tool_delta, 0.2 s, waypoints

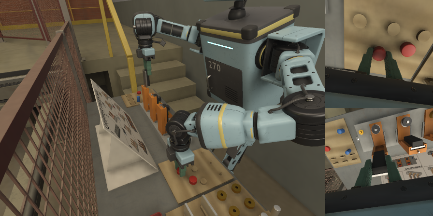R -85 295 842, 0 100 0, 40 0 -92, 29. L 44 531 425, 1 100 0, 39 -1 -92, 26. Base. Camera 546, -2 52 85, 100 4 0

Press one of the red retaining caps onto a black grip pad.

R500500505500500500471 L500500500500499500474 B500500500
